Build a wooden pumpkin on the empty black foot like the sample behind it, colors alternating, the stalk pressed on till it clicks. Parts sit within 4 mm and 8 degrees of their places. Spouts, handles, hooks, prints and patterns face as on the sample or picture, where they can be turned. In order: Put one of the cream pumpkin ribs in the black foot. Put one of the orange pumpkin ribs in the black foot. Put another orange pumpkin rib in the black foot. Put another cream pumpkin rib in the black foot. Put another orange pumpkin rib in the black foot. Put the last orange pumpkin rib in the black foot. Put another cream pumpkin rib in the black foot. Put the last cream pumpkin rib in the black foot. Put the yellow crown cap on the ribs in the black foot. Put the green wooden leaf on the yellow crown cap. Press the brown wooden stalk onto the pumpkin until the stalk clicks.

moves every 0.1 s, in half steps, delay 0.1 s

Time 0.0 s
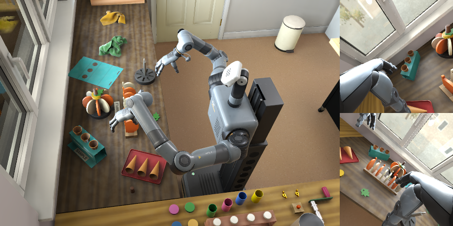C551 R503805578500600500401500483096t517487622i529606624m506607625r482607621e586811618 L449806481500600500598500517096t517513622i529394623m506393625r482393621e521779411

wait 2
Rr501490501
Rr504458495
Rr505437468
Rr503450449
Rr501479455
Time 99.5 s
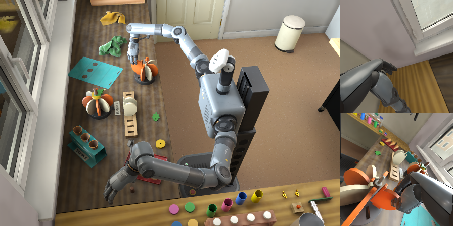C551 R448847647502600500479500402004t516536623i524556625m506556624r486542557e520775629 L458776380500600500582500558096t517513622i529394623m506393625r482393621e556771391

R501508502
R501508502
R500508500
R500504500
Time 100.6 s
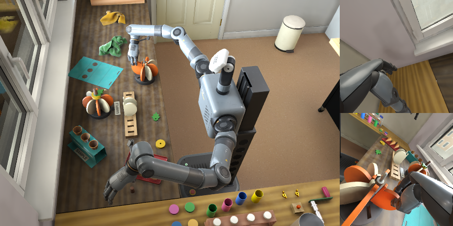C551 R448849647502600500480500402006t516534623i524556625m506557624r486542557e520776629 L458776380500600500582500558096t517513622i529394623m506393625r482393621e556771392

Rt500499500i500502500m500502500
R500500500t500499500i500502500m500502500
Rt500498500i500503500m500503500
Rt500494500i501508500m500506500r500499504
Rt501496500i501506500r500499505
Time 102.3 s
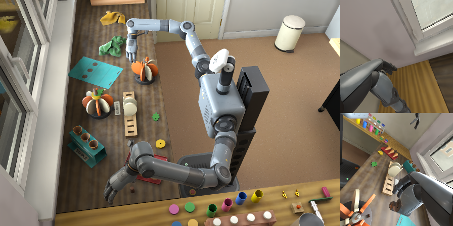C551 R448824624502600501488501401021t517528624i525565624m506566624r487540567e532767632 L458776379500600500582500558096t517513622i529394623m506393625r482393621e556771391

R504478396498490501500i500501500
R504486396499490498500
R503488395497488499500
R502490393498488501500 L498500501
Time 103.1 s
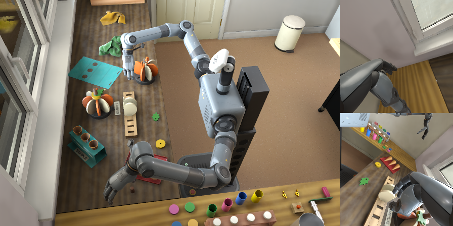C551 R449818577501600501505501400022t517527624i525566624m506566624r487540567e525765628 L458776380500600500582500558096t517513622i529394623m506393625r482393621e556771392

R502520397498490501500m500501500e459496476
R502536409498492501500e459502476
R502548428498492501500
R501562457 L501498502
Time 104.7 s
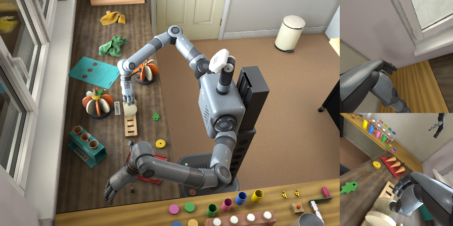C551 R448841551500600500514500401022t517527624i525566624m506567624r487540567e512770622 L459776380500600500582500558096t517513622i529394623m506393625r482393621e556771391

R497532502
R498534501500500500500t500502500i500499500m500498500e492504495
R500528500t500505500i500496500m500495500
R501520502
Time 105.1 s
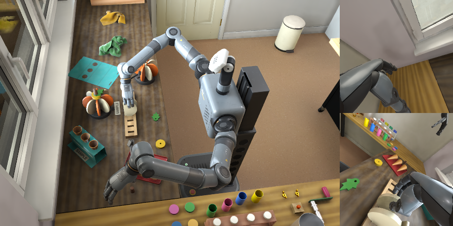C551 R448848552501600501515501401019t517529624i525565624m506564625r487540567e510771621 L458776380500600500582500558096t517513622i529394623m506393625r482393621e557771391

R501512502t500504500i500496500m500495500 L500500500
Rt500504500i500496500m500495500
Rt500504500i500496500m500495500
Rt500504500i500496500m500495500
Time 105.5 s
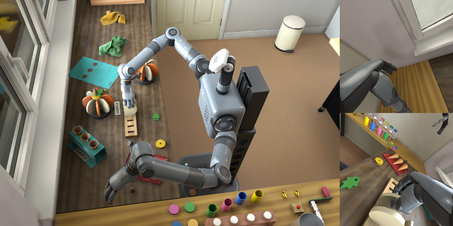C551 R448850552500600501515501401009t517534624i525560624m506559625r487540567e510772621 L458776379500600500582500558096t517513622i529394623m506393625r482393621e556771391

Rt500499500i500496500m500500499
Rt500505499i500499500m500497499
Rt502520493i499493497m500491496r500500498
Rt504533485i499487494m500485493r500500497
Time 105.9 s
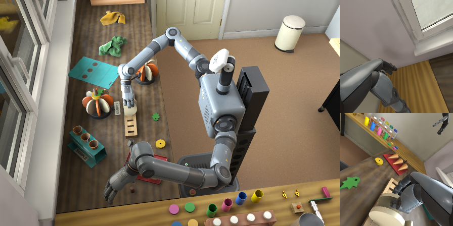C551 R448850552500600501515501401006t517535624i524558625m506557625r487541566e510772621 L458776379500600500582500558096t517513622i529394623m506393625r482393621e556771391

Rt505536481i499483492m500482490r500500497
R500494500t505534482r500500497
R500484500i499482492r500500497
R500466500r500500497
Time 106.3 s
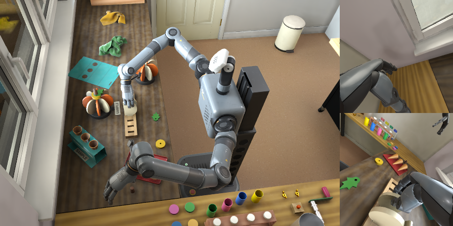C551 R448848552500600500515500401004t517537623i524558624m506557625r487541562e510772621 L458776379500600500582500558096t517513622i529394623m506393625r482393621e556771391

R501448502r500500497 L501498502
R503426501
R502406499r500501497e515472502
R502396499e513470499
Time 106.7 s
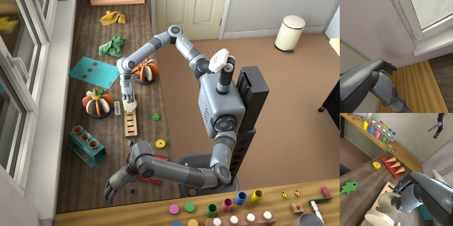C551 R448833552500600500515500401004t517537623i524558624m506557625r487541559e513767622 L458776380500600500582500558096t517513622i529394623m506393625r482393621e556771392

R501390502e513474499
R500398507500504500500t505533483r500501499e515478502
R500410514500512500500
R501438535500526500500
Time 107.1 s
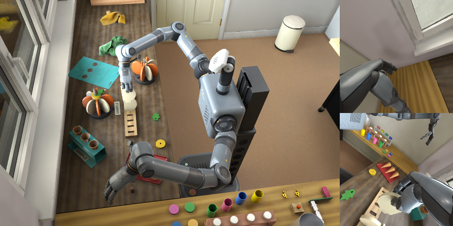C551 R448810553500600500510500401004t517537623i524558624m506557625r487542557e517762623 L458776380500600500582500558096t517513622i529394623m506393625r482393621e556771392

R500466554501542497500
R499484567499552498500
R499494571500558500500
R499500571500560500500 L500500500
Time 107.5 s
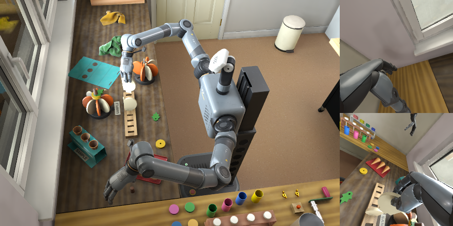C551 R448806567501600500472500404004t517537623i524558624m506557625r486542557e530763630 L458776380500600500582500558096t517513622i529394623m506393625r482393621e556771392

R498502572500560500500
R497508570502560499500
R497516568502560499500 L502500499
R498520569500560500500
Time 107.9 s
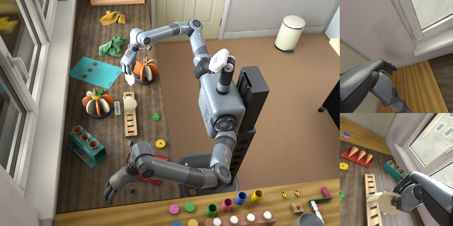C551 R447808583501600500432501427004t517537623i524558624m506557625r486542557e544766635 L458776380500600500582500558096t517513622i529394623m506393625r482393621e556771392

R500520568500558500500
R500522568500560500500e546510506
R498524569500560500500e541512505
R498522569500560500500 L498500501
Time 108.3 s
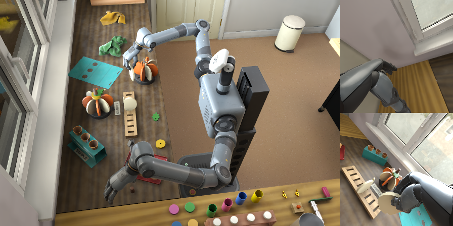C551 R447813598500600500406500465004t517537623i524558624m506557625r486542557e555768636 L459776380500600500582500558096t517513622i529394623m506393625r482393621e556771392

R500524568500560500500
R499530567500560500500
R499534562500560500500
R498538560500562500500
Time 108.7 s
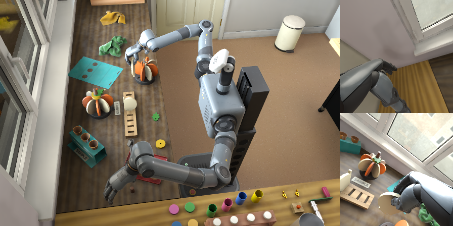C551 R447819613500600499401500510004t517537623i524558624m506557625r486542557e559767636 L458776380500600500582500558096t517513622i529394623m506393625r482393621e556771392

R498540560500562500500
R498542560500560500500
R498542558500560500500
R500544554499560498500
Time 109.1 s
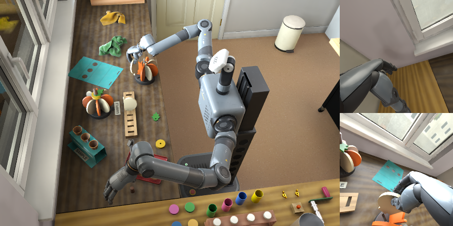C551 R447828626500600500416500554004t517537623i524558624m506557625r486542557e556766636 L458776380500600500582500558096t517513622i529394623m506393625r482393621e556771392

R501548547499558498500
R503552531502548499500
R505554516502536499500
R504540507500522500500
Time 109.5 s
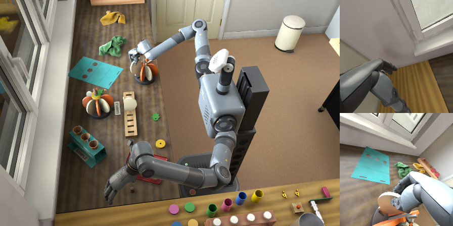C551 R448841634500600500442500582004t517537623i524558624m506557625r486542557e549767636 L458776380500600500582500558096t517513622i529394623m506393625r482393621e556771392

R504524502
R503512501
hold
hold
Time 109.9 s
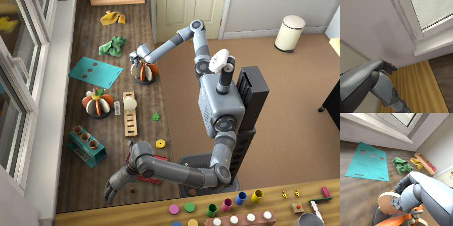C551 R448843634500600500444500583004t517537623i524558624m506557625r486542557e548768636 L458776380500600500582500558096t517513622i529394623m506393625r482393621e556771392

hold
R503500501
R506504501503500501500
R507506503504498500500
R507506503
R507506503502498499500
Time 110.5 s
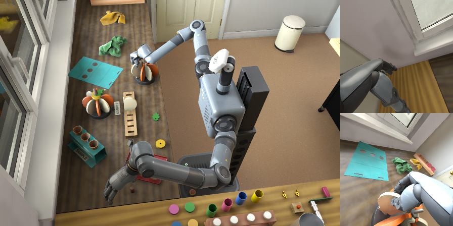C551 R449844634500600502443499582004t517537623i524558624m506557625r486542557e548768636 L458776380500600500582500558096t517513622i529394623m506393625r482393621e556771392

R507506500503498498500
R507506500
R506506501503498501500
R504508502
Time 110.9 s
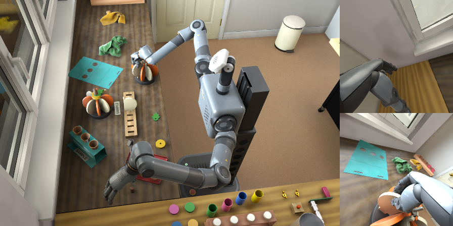C551 R451845635501600504442498581004t517537623i524558624m506557625r486542557e549768636 L458776380500600500582500558096t517513622i529394623m506393625r482393621e556771392

R501510502
R500510500
R500510500
R501510502
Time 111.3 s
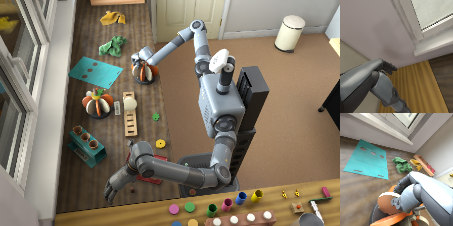C551 R451848635501600504441497581004t517537623i524558624m506557625r486542557e548768636 L458776380500600500582500558096t517513622i529394623m506393625r482393621e556771392

R501510502
R502510499t506533484i498481492m500481490
R500508500
R501510502
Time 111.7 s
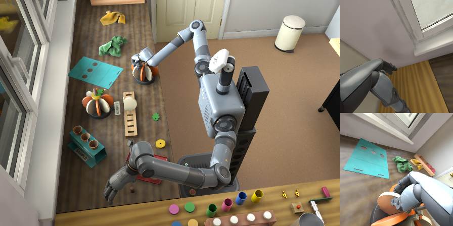C551 R451849635500600504441497581004t517537623i524558624m506557625r486542557e548768636 L458776380500600500582500558096t517513622i529394623m506393625r482393621e556771392

R501514502
hold
R502500503
hold
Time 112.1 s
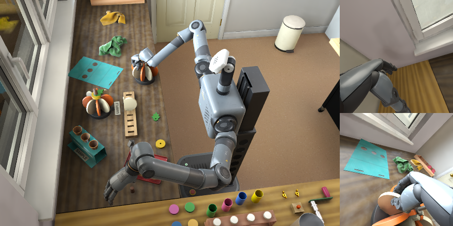C551 R451850635500600505441496581004t517537623i524558624m506557625r486542557e547768636 L459776379500600500582500558096t517513622i529394623m506393625r482393621e556771392

hold
hold
hold
hold
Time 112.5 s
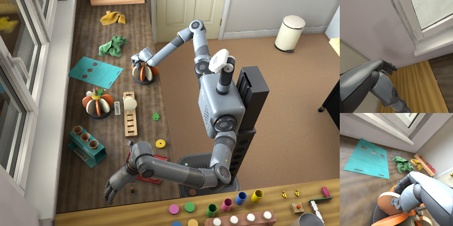C551 R451849635501600504441497581004t517537623i524558624m506557625r486542557e548768636 L458776379500600500582500558096t517513622i529394623m506393625r482393621e556771392

R503500501
R503496501
R501492502
R500488500
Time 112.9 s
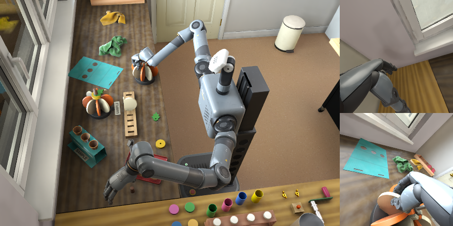C551 R451849635501600504441497581004t517537623i524558624m506557625r486542557e548768636 L458776380500600500582500558096t517513622i529394623m506393625r482393621e556771392

R502486499
R502486499
R500488500
R500488500
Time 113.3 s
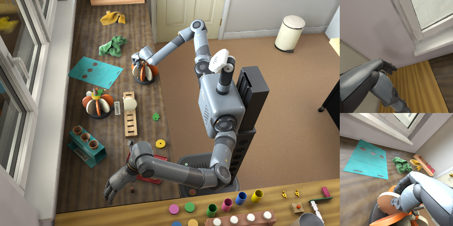C551 R451846635501600504441497581004t517537623i524558624m506557625r486542557e549768636 L458776380500600500582500558096t517513622i529394623m506393625r482393621e556771392

R500488500502500499500
R499492498502498496500
R497500495502496496500
R498506497
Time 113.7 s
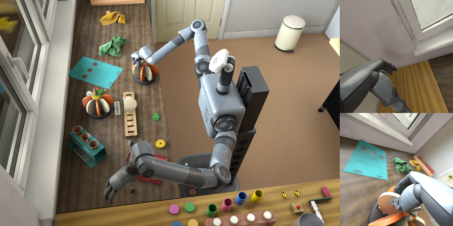C551 R451845635502600506440497580004t517537623i524558624m506556625r486542557e549768636 L458776380500600500582500558096t517513622i529394623m506393625r482393621e556771392

R500508500
R500510500
R502510499
R503514501
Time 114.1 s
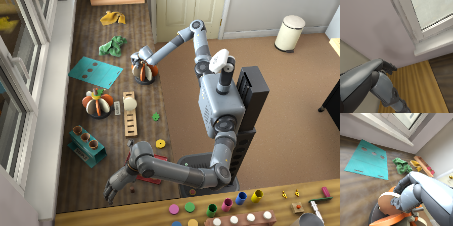C551 R451846634502600506440496580004t517537623i524558624m506556625r486542557e548768636 L459776379500600500582500558096t517513622i529394623m506393625r482393621e556771392

R502518503
R502522503
R499502503500500500500
hold
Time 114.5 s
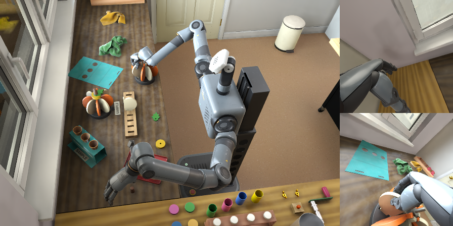C551 R450846634502600506440496580004t518536623i524558624m506556624r486542557e547768636 L459776379500600500582500558096t517513622i529394623m506393625r482393621e556771391

hold
hold
hold
hold
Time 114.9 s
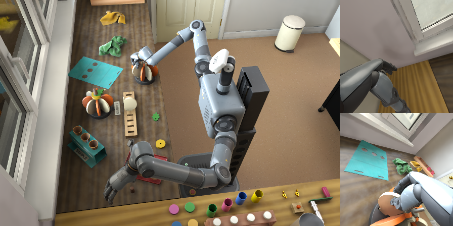C551 R450846634502600506440496580004t518536623i524558624m506556624r486542557e548768636 L458776379500600500582500558096t517513622i529394623m506393625r482393621e556771392

hold
R501500502
R501496502t504533484i498481491m500483491
R501492502498500501500
R504492502495496510500 L502500499
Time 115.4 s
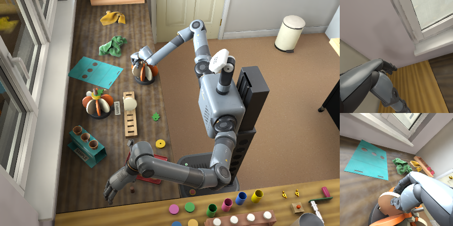C551 R450845635502600506440496580004t517536623i524558624m506556625r486542557e548768636 L458776380500600500582500558096t517513622i529394623m506393625r482393621e556771392

R508496502490494518500
R509502504
R504506502 L501498502
R499510498498500501500 L497500499
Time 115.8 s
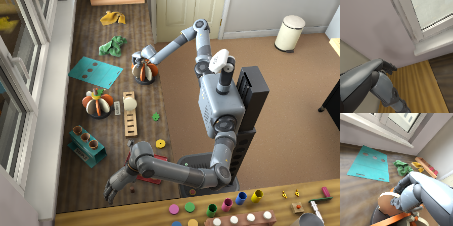C551 R452845635494600501438495578004t517536623i524558624m506556625r486542557e553766636 L459776380500600500582500558096t517513622i529394623m506393625r482393621e556771392

R497510499 L497502499
R500514500
R503520501
R501524502
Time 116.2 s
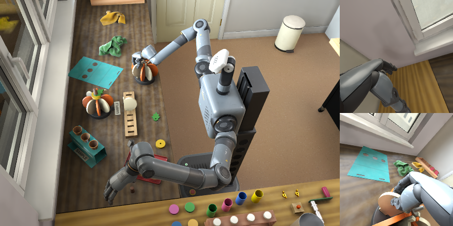C551 R451846635492600501438494578004t517536623i524558624m506556624r486542557e553766636 L459776379500600500582500558096t517513622i529394623m506393625r482393621e556771392

R498502501499500498500
Rt505535482i499483492
hold
hold
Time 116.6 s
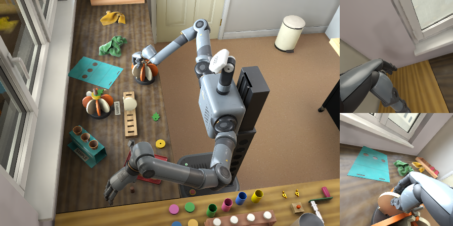C551 R451846635493600501438495578004t517537623i524558624m506556624r486542557e553766636 L458776380500600500582500558096t517513622i529394623m506393625r482393621e556771392

hold
hold
R500504500
hold
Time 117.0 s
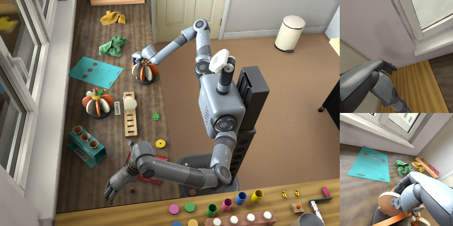C551 R451846635493600501438495578004t517537623i524558624m506556625r486542557e553766636 L459776379500600500582500558096t517513622i529394623m506393625r482393621e556771392

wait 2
R501502502
hold
R500500500
R499498498
hold
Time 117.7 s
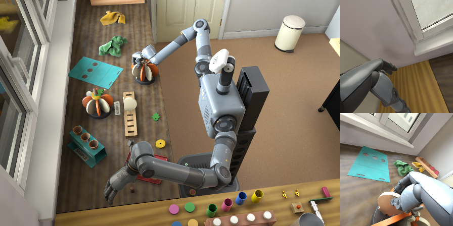C551 R451845635493600501438495578004t517537623i524558624m506556625r486542557e553766636 L459776380500600500582500558096t517513622i529394623m506393625r482393621e556771392

R498498497
R496496498
R497498499
R498502501
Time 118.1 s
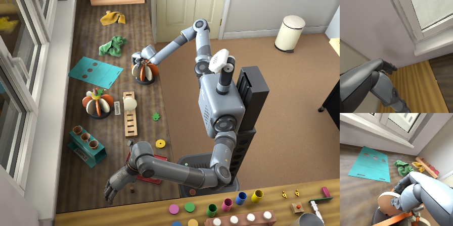C551 R451845634493600501438495578004t517537623i524558624m506556625r486542557e553766636 L458776380500600500582500558096t517513622i529394623m506393625r482393621e556771392

R500506500
R500506500
hold
R503506501
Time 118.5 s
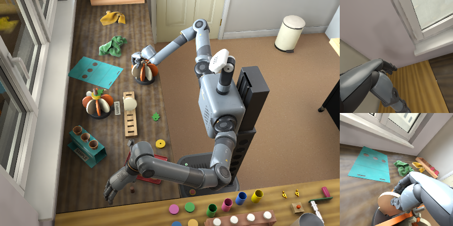C551 R450845634493600501438495578004t517537623i524558624m506556625r486542557e553766636 L459776379500600500582500558096t517513622i529394623m506393625r482393621e556771392

R502504503
R501502506
hold
R502502503
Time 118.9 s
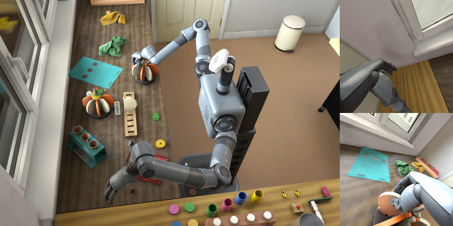C551 R451845635493600501438495578004t517537623i524558624m506556625r486542557e553766636 L459776380500600500582500558096t517513622i529394623m506393625r482393621e556771392

R504500502
hold
R503498501
R502498499
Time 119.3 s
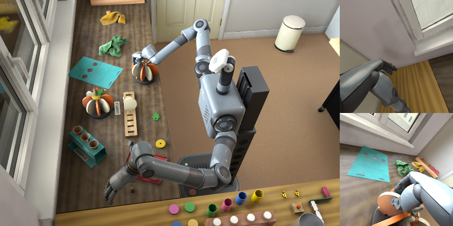C551 R451845635493600500438495578004t517537623i524558624m506556625r486542557e554766636 L459776380500600500582500558096t517513622i529394623m506393625r482393621e556771392

R501500497
R499504498
R500504500
R500506500
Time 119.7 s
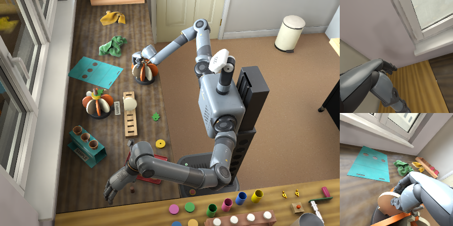C551 R451846635493600501438495578004t517537623i524558624m506556625r486542557e554766636 L459776379500600500582500558096t517513622i529394623m506393625r482393621e556771392

hold
R501504502
R502502499
R502502496
R500500496
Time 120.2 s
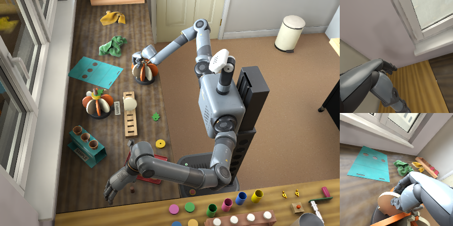C551 R452846635493600501438495578004t517537623i524558624m506556625r486542557e554766636 L459776380500600500582500558096t517513622i529394623m506393625r482393621e556771392

R498500497
hold
R499498498i499483493m500482490
R497498499
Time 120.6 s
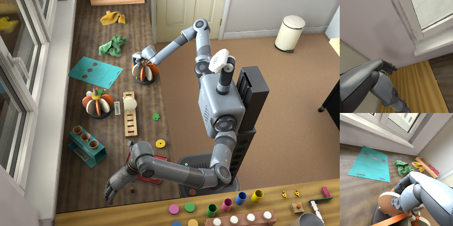C551 R451845634493600501438495578004t517537623i524558624m506556625r486542557e553766636 L458776380500600500582500558096t517513622i529394623m506393625r482393621e556771392

R497500499
R499504498
R500506500
R502506499
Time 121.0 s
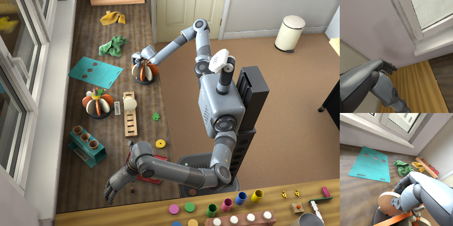C551 R451845634493600501438495578004t517537623i525558624m506556625r486542557e553766636 L459776379500600500582500558096t517513622i529394623m506393625r482393621e556771392

R503506501
hold
R498502501
R498502501
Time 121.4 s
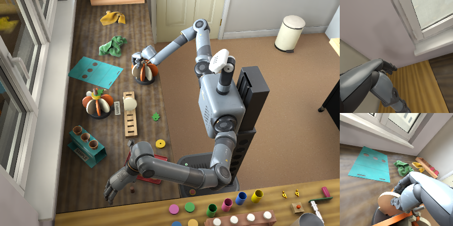C551 R451845634493600501438495578004t517537623i525558624m506556625r486542557e553766636 L459776380500600500582500558096t517513622i529394623m506393625r482393621e556771392

hold
R499500503
R498500501
R497498502
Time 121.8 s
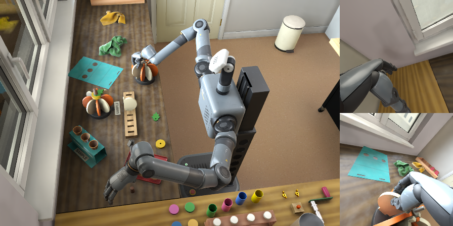C551 R450845635493600501438495578004t517537623i525558624m506556625r486542557e553766636 L459776380500600500582500558096t517513622i529394623m506393625r482393621e556771392

R499498503
R499500503
R501504502
hold
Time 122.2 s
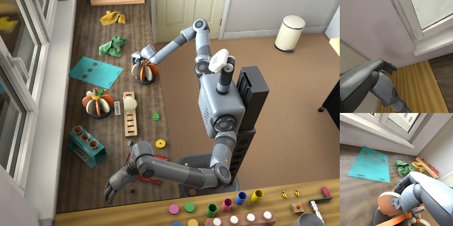C551 R450845635493600501438495578004t517537623i525558624m506556625r486542557e553766636 L459776380500600500582500558096t517513622i529394623m506393625r482393621e556771392

R500506500t504534483m500482489
R500506500
R501504502
R503502505
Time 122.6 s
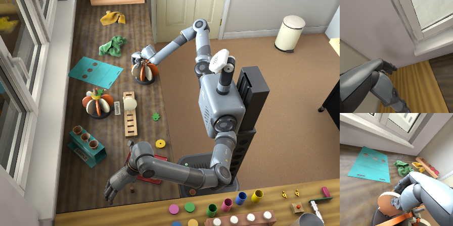C551 R450845635493600501438495578004t517537623i525558624m506556624r486542557e553766636 L459776379500600500582500558096t517513622i529394623m506393625r482393621e556771392

R500502504
R501500502
R504500502
R501500502
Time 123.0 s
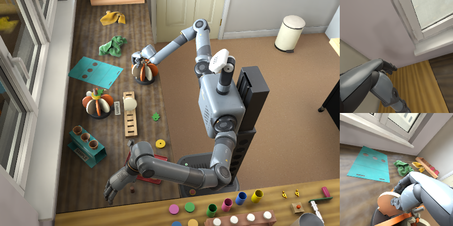C551 R451845636493600500438495578004t517537623i525558624m506556624r486542557e553766636 L458776380500600500582500558096t517513622i529394623m506393625r482393621e556771392

R501498502
R503498501
R502500499
R500502500
